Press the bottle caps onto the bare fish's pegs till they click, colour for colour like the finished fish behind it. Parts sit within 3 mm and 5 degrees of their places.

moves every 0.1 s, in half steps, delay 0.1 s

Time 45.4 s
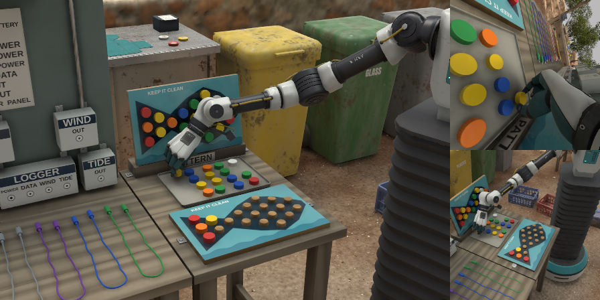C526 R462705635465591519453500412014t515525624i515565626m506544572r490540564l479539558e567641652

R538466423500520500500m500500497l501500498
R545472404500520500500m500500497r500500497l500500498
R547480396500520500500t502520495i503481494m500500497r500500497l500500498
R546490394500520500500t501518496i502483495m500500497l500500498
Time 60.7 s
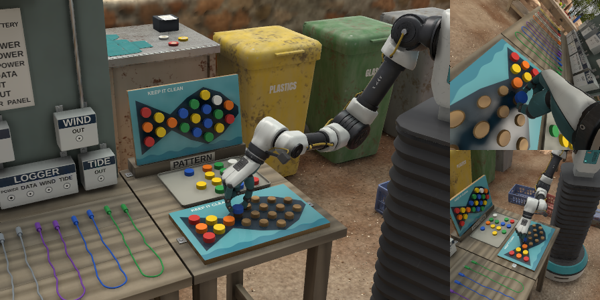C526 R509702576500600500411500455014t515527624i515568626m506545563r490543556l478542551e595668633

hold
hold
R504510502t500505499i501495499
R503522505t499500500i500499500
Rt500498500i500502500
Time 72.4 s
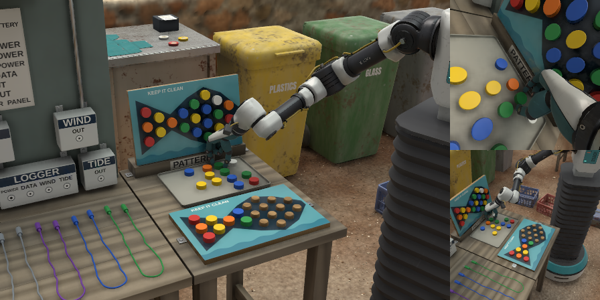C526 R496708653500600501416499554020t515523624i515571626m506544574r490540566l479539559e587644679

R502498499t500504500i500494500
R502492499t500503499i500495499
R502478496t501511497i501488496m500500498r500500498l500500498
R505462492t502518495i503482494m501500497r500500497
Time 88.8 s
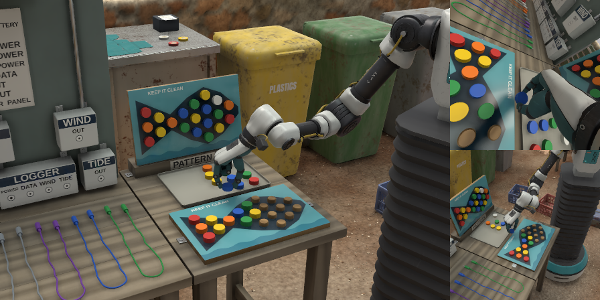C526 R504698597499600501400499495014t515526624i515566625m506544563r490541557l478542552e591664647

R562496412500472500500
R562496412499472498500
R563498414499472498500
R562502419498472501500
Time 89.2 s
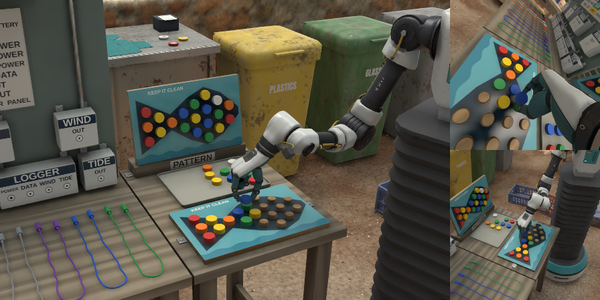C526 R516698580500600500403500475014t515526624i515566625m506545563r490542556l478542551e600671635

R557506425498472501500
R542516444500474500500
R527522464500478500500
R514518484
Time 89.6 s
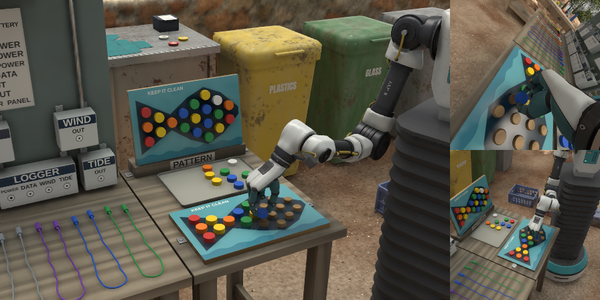C526 R526700566499600500409499458014t515526624i515566625m506545563r490542556l478542551e609673624

hold
hold
hold
R502510499t501510498i502490498
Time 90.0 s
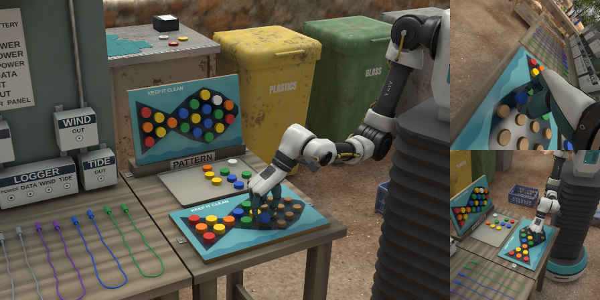C526 R527702565499600500411499455014t515526624i515566625m506545563r490542556l478542551e610674623

R502522499502500499500t500501500i500499500
Rt500498500i500502500
R502496499500498500500t500496500i500504500
R500476500496500505500t500491500i500509500m500499503r500499502l500499501
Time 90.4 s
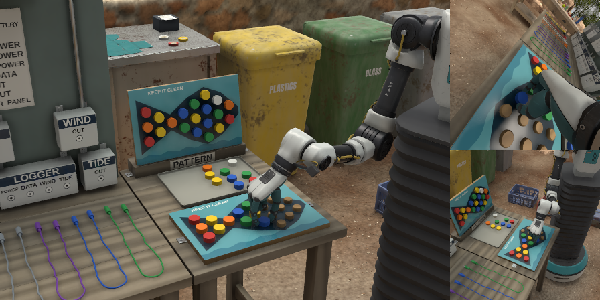C526 R527705565500600500411500455017t515524624i515568626m506545563r490542556l478542551e611674623

R495466496493500512500t500491500i500509500m500499506r500500504l500498504
R478472488491500515500t500495500i500506500m500500507r500499503l500499503
R462486482490500518500m500500506r500499506l501498503
R467506486494500513500m500500506l501499504
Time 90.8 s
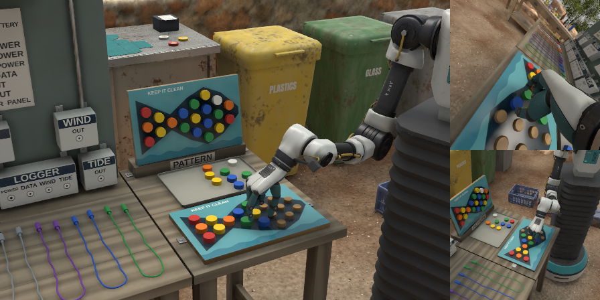C526 R523701563492600496411491454029t515517624i515577626m506544569r490541560l478540555e611674624

R486520493497500507500i500499500r500500504l501499504
R501526497r500500502l500501503
R503536501t500503500r500500502l500500502
R503536501t501504501
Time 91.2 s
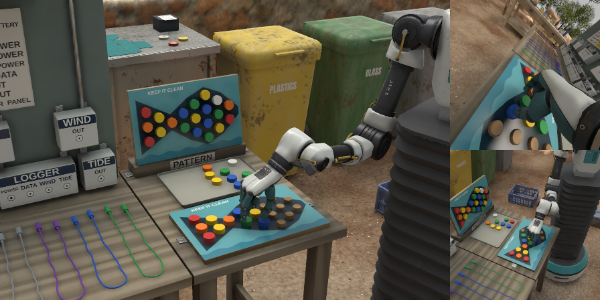C526 R520701562487599493412486455030t514515624i515576626m506543574r490540565l478539559e609673623

Rt501504501
Rt501504501
hold
Rt502505501
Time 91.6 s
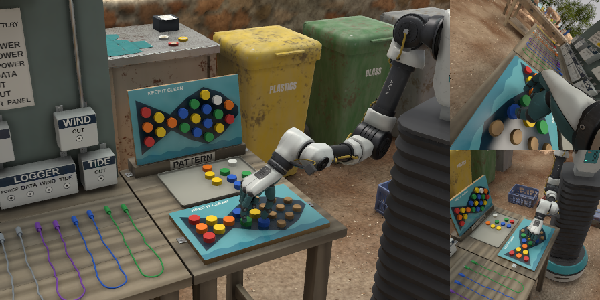C526 R520701562488599493412487455030t514515624i515576626m506543574r490540566l478539560e609673623

R501520502t502506501
R501490502t502507501
R494474513499502503500
R486472533499502503500t501503500
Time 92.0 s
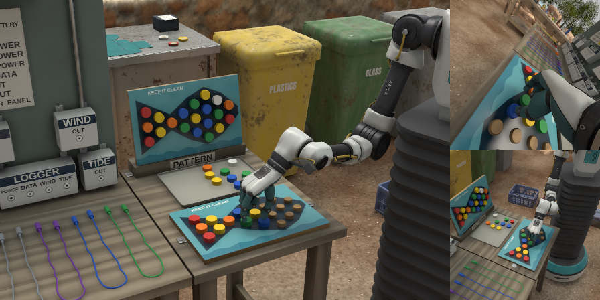C526 R520700562490599494412488455025t515519625i515576626m506543574r490540566l478539560e608673623

R477484565502502499500t500498499
R468492590502504496500t499496499
R457494606502504496500
R455496607502504496500
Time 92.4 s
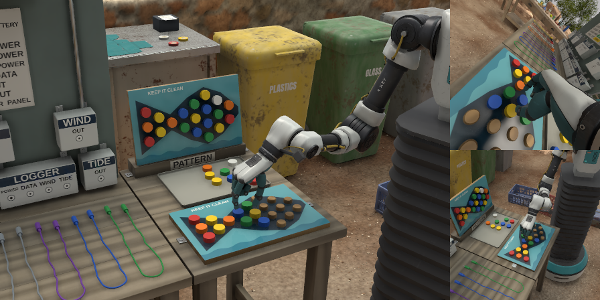C526 R514698576491599495411490457026t515518624i515576626m506543574r490540566l478539560e603672635

R453498609502502496500
R453496609501502494500
R454496610501504494500
R456496609502504496500
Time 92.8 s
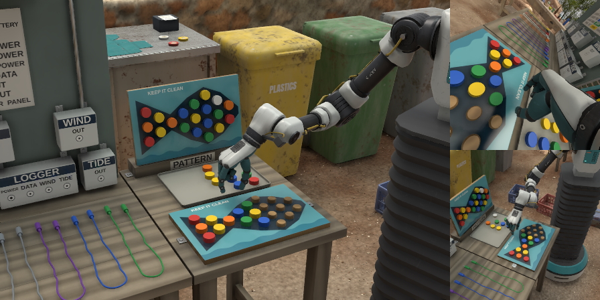C526 R505698598494600496410493458028t515517624i515576626m506543574r490540566l478539560e592661659

R454498610502504496500
R453496609502504496500
R454498606502504496500
R459504598504502495500
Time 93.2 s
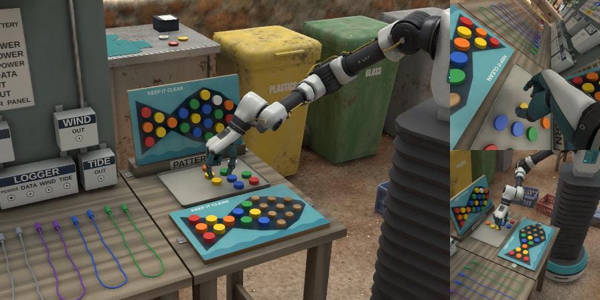C526 R495698620497600498408496461028t515517624i515576626m506543574r490540566l478539560e584643678

R465514579504502495500
R476522556502504496500
R489520531
R496510512
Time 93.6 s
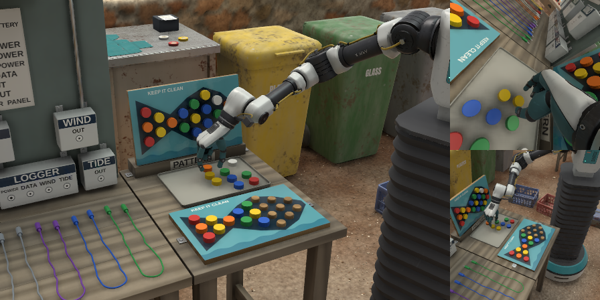C526 R489702635500600499407500462028t515517624i515576626m506543574r490540566l478539560e581633683

R501500502
hold
hold
R501512497t500505500i500494499
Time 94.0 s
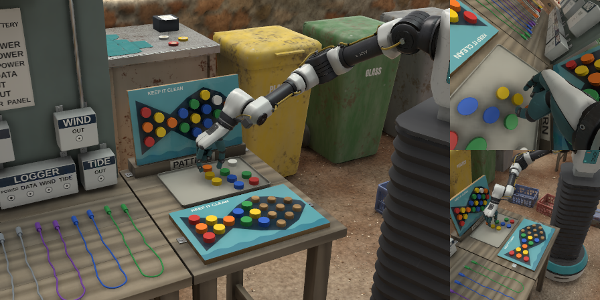C526 R489703636500600499407500462028t515517624i515576626m506543574r490540566l478539560e581634682

R499524498503500501500
R501528497t500505500i500494500
R501520497t500504500i500496500
R503510498t500504500i500496500
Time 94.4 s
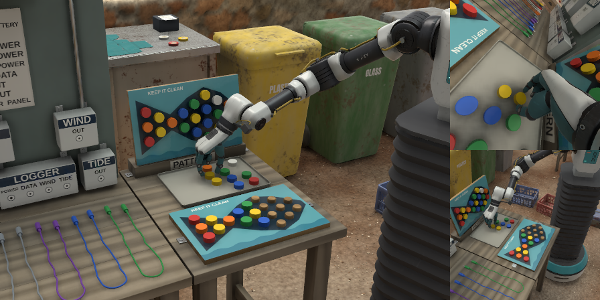C526 R488707636500600500407500462020t515522624i515570625m507543574r490540566l478539560e582639679

Ri500495500
Rt500504500
R502492499i500497499
R503478498t501511497i502491497m500500498r500500498l501501498
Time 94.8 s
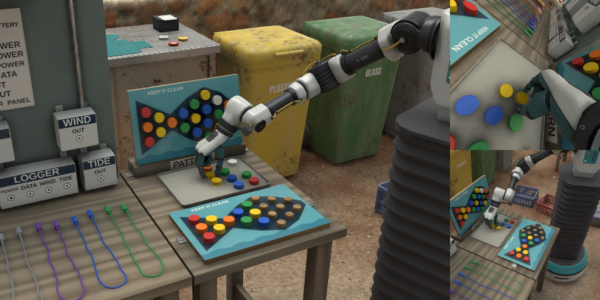C526 R489708636500600501407500462016t515524624i515567626m507543574r490540566l478539560e583641678

R506462494t501518495i502483495m500500497r500500497
R519456478500498500500t502519494i503482494m500500497l501501497
R536460460t502519495i503481494m500500497r500500497
R554468439500496500500i503481494m500500497r500500497l501500498
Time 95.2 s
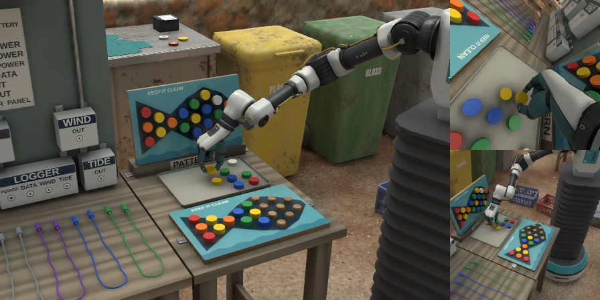C526 R491702633500600500408500462013t515527624i516566625m507544571r490540563l479540557e582636682

R567472423500496500500m500500497l500500498
R573482415499494498500m500500497r500500497l500500498
R575490414
R573496415500496500500m500500497r500501497l500501498
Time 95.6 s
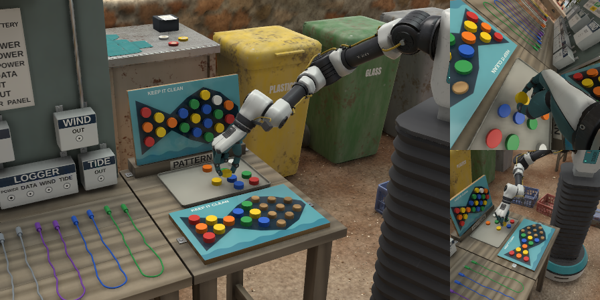C526 R503698618500600500409500459013t515526624i516566625m507544567r490540560l479540555e584636684

R572498416500496500500
R569502420500494500500m500500497r500501498l500501498
R564506426
R547516444500496500500
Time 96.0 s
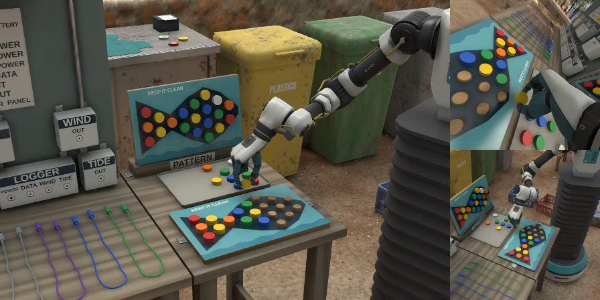C526 R517698602500600500410500456013t515526624i516566625m507544564r490541558l478541552e593654674

R530522462500496500500m500501499r500501499l500501499
R515518483
hold
Rr500501499
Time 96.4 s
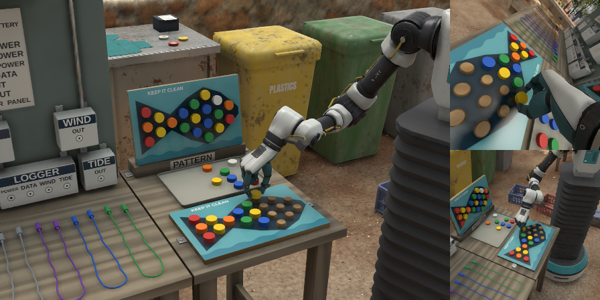C526 R523702596499600500411500455014t515526624i516566625m507545563r490542557l478542551e601664663

hold
hold
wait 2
R501498497
hold
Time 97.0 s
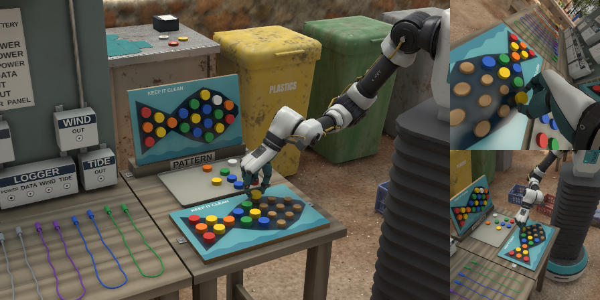C526 R523702596500600500411500455014t515526624i516566625m507545563r490543556l478542551e601664663

hold
hold
R500512500t502510498i501491498
R500522500t500501500i500499500
Rt500498500i500502500
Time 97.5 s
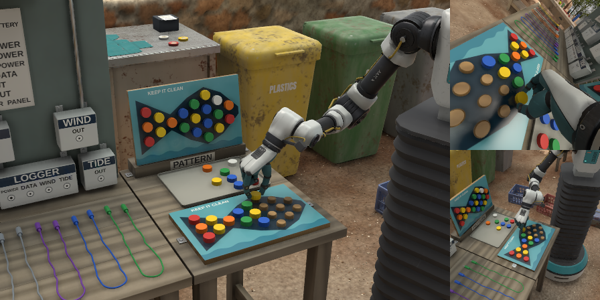C526 R522704596500600500411500454014t515526624i516566625m507545563r490543556l478542551e602664663

R500498500t500496500i500504500
R499478498498500504500t500492500i500508500m500499503r500499502l500499501
R495468496495500510500t500492500i500508500m500499506r500497503l501498505
R477472486492500517500t500495500r500498506l500499503
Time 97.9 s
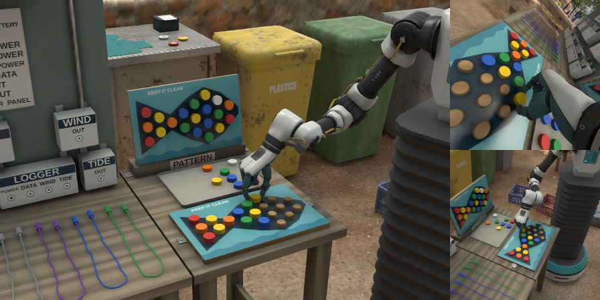C526 R522703596498600499411498455023t515520624i516573625m507544564r490542557l478542552e602665663

R461486480490500518500m500500506r500499504l501498505
R466506481491500513500m500500506l501499504
R485522491i499500500r500500502
R499528498r500500502l500500502
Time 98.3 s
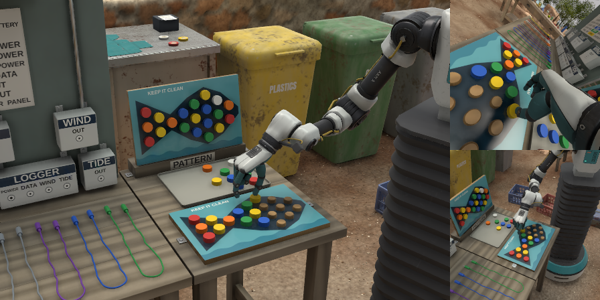C526 R516701593488599494412486455030t514515624i516576625m507543572r490540562l479539558e602665661

R501536502t501503500r500500502l500500502
R501538502t502504500r500500502
Rt502504501r500500502
Rr500500502
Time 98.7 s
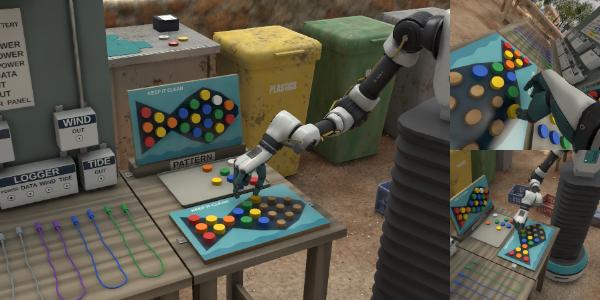C526 R516701592488599494412487454029t513516623i515576625m507544574r490540564l479539560e601665660

Rt503504502
R499536503499502503500
Rt504505501
Rt504506501
R501520502t504506501
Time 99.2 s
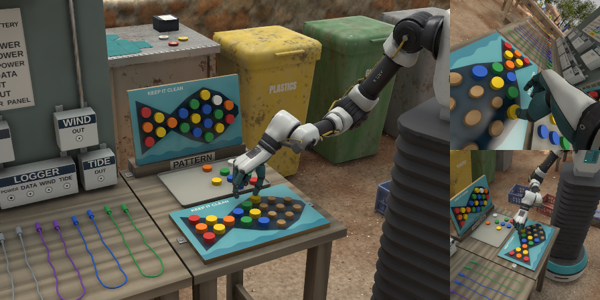C526 R516701592489599494412488454030t513515624i515576625m507544574r490540566l479539560e601665660

R499490503t505507501
R496474512498508504500
R491472530498516501500t502503500
R489484557501524497500t498498499
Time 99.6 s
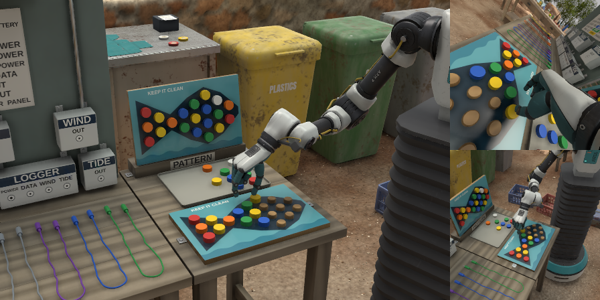C526 R515700593489599494411488456024t518521625i515576625m507544574r490540566l479539560e600664662

R484492582503526493500t497496499
R478496600502526492500
R475496604502526492500
R472500601502528492500
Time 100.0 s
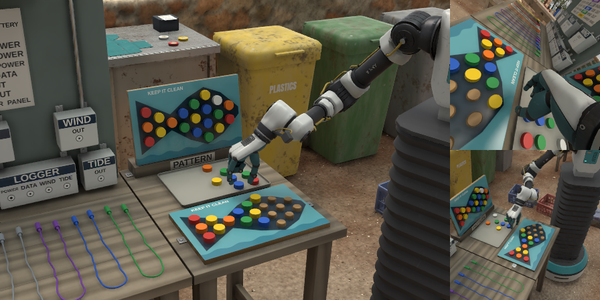C526 R512698608493600497405492471027t515518624i515576625m507544574r490540566l479539560e595653676

R476506592503528491500
R479514575505526492500
R486522552503522493500
R492520529502516496500
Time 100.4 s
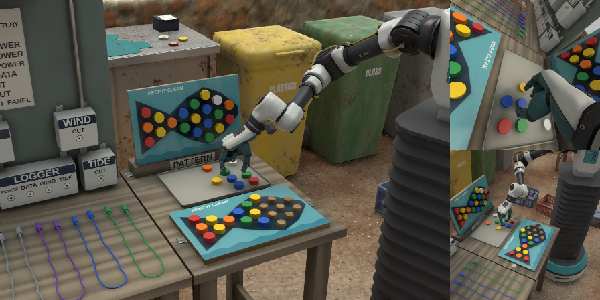C526 R507700627498600499401498489027t515517624i515576625m507544574r490540566l479539560e587634688

R499510510501508497500
R501500502
R502498499
hold
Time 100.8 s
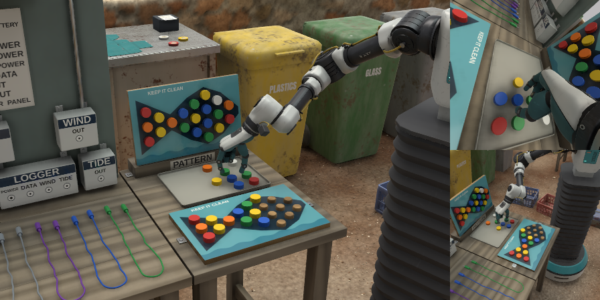C526 R506703631500600500400500497027t515517624i515576625m507544574r490540566l479539560e588635688

R501500497t500505500i500495500
R502510499501500502500
R502524499t500505500i500495500
R502526499t500504500i500495500
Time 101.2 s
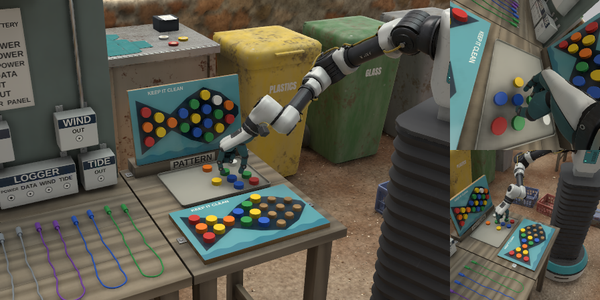C526 R506703631500600500400500496022t515521624i515573625m507544574r490540566l479539560e589637687

R501520497t500504500i500495500
R502510499i500495500
R501504497t500504500i500495500
Rt500502499i501497499
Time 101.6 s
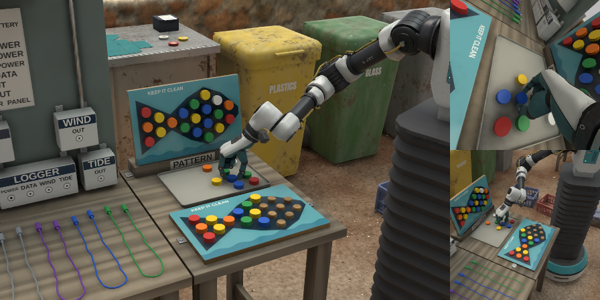C526 R506708631500600500400500497016t515525624i515568625m507544574r490540566l479539560e592643684

R502494499t501510498i502490498m500500499r500500498l500500498
R502478499t502517495i503484495m500500497r500500497
R505462492t502520494i503482494l501500497
R512456474500492500500t501520494i502481494m500500497r500500497
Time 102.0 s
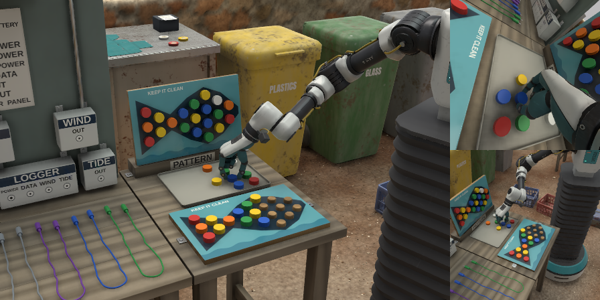C526 R506707631500600500400500497014t515526624i516566625m507544573r490540564l479539559e591642685

R523462454500484500500t501519495m500500497r500500497l501501497
R536468430500478500500m500500497
R542474411500478500500m500500497r500500497l500500498
R546482401500478500500m500500497l500500498
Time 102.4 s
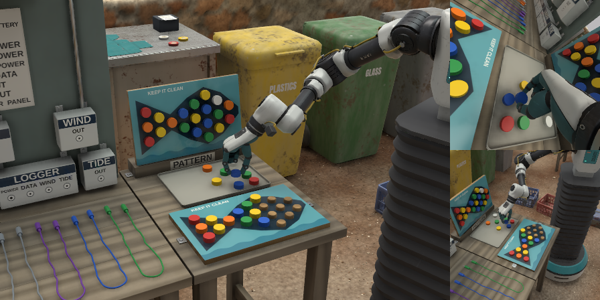C526 R510700623499600500401499488013t515527624i515566625m507544569r490540561l479540555e589639686

R547490399500478500500m500500497r500501497l500500498
R548496400500478500500
R548498400500478500500m500500497l500501498
R545502407500478500500m500501498r499501498
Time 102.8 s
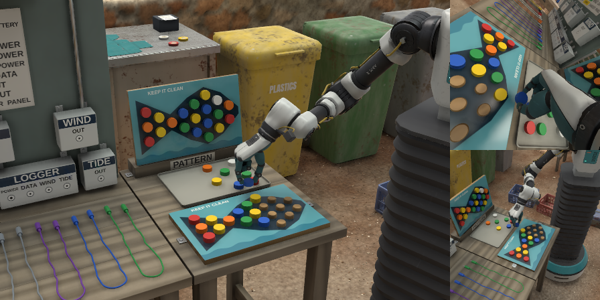C526 R519698604499600500404499473013t515527624i515566625m507544565r491541558l479540553e598659670

R541506416500478500500
R531518437500480500500
R521522458500482500500r500502499l500501499
R511518481
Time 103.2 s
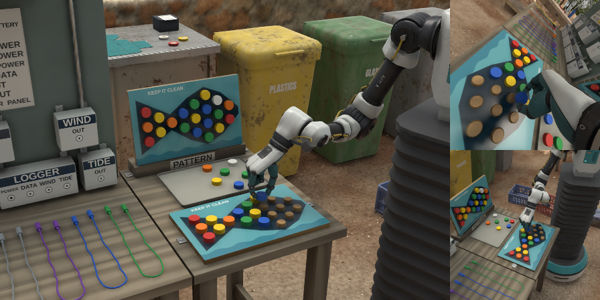C526 R527700587499600500409499459013t515527624i515566625m507545563r490542556l478541552e606670651

hold
hold
hold
hold
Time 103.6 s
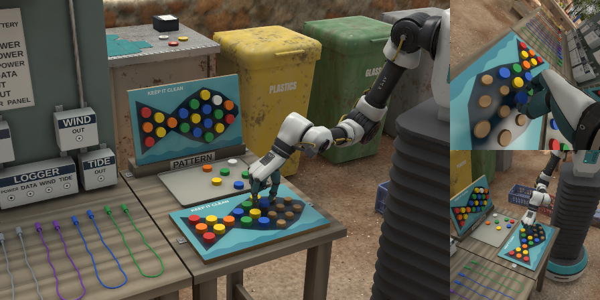C526 R528702585500600500411500455013t515527624i515566625m507545563r490543556l478542551e608672648

R500510500t501510498i502490498
R498522501t499500500i500499500
R500516500t500498500i500502500
R500496500501500502500t500496500i500504500
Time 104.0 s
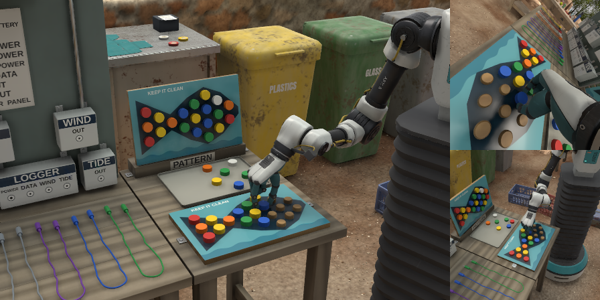C526 R528705585500600500411500455015t515525624i515567625m507545563r490543556l478542551e609672648

R499478498499500506500t500492500i500509500m500499503r500499502l500499501
R495468496495500510500t500492500i500508500m500500506r500496504l501497503
R478472488491500515500t500495500m499498507r500499505l500499504
R462486482490500518500m499500506r500499503l500499503
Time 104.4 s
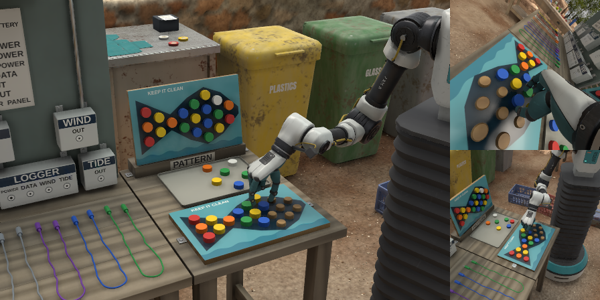C526 R526701585495600498411494455027t515518624i515575625m507544567r490541558l478540553e609672649

R468506483493500514500m499500505r500500506l500501504
R486520490l501499504
R501526497m500500502l501499504
R503534501m500500501r500500502
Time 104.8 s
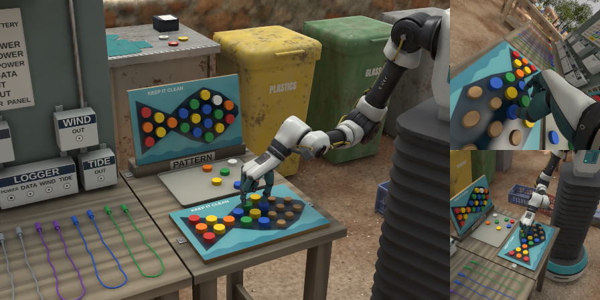C526 R521701582487599493412485455030t514515624i515577625m506544573r490540564l479540558e608672648

R501536502t501503501
Rt502502501m500500501
hold
Rt503503501
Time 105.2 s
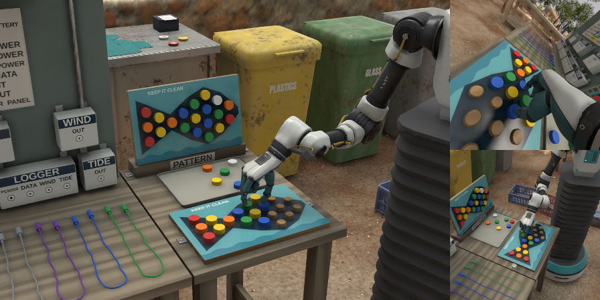C526 R521701582488599494412486455029t513516624i515577625m506543574r490540566l479539559e608672647

hold
R501518502
R501488502t503504501
R496474512499502503500
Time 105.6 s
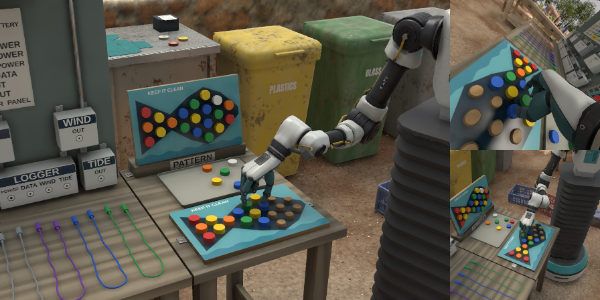C526 R521701582489599494412488455028t514517624i515577625m506543574r490540566l479539559e607671647

R491472530500502500500
R490484559502504496500t499499500
R482492583503506493500t499498500
R477496598503506493500
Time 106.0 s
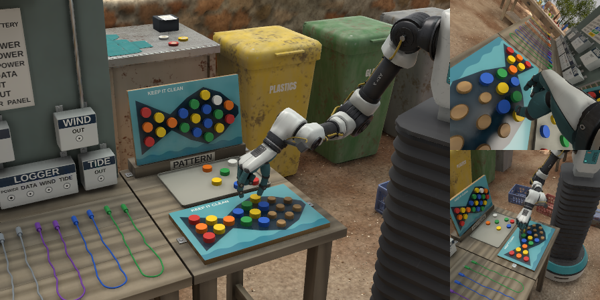C526 R519698590490599495410489457026t516519625i515577625m506543574r490540566l479539559e603668656

R472496604505506492500
R474500600505504492500
R476506592505504492500
R481514574503504493500
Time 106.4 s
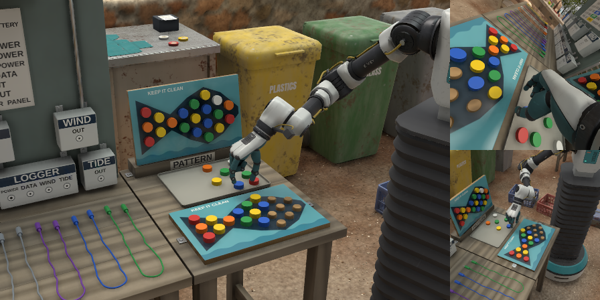C526 R514698611496600498409495460027t516518625i515577625m506543574r490540566l479539559e593648680

R486520552503506493500
R492520529
hold
R500502500502500499500
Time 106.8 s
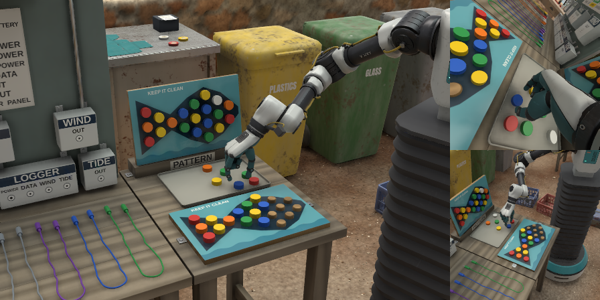C526 R511702621499600499407499462027t516518625i515577625m506543574r490540566l479539559e588635688

hold
hold
R502512499t499506500i500495500
R502524499
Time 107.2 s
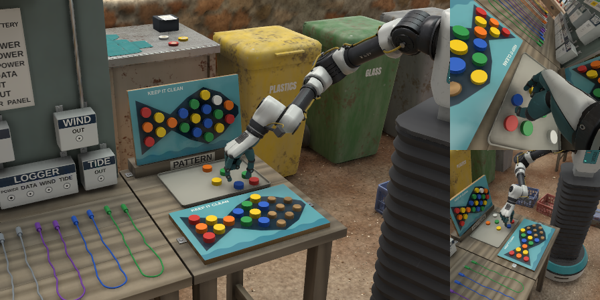C526 R511703621500600500407500462027t516518625i515577625m506543574r490540566l479539559e588636687

R503528498t499506500i500495500
R502520496t500506500i500495500
R502512499t500505500i500495500
Rt500505500i500495500
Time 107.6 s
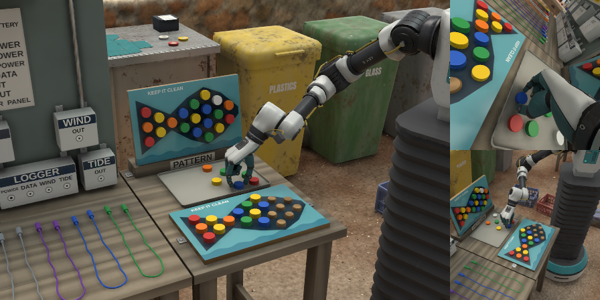C526 R511708621500600500407500463016t515525625i515571625m506543574r490540566l479539559e592643684

Rt500501500i500499500
R502492499t501508498i501492498m500500499r500500499
R502478496t502516495i502485496m500500497r500500497l500500498
R503462491t502521493i503480494l501500497
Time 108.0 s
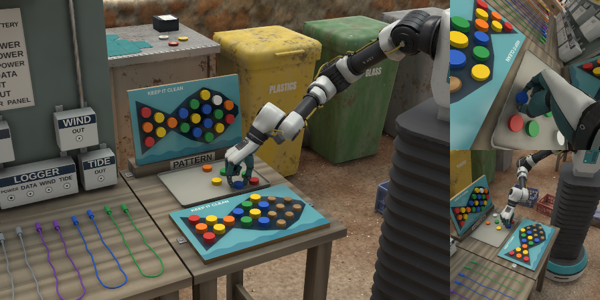C526 R511708621500600500407500462013t515528625i515569625m506543574r490540565l479539559e592644684

R512458474m500500497r500500497
R523462454500498500500i503479494m500500497r500500497l501501497
R536468430500496500500i502479494m500500497r500500497
R542474414500494500500m500500497r500500497l500500498
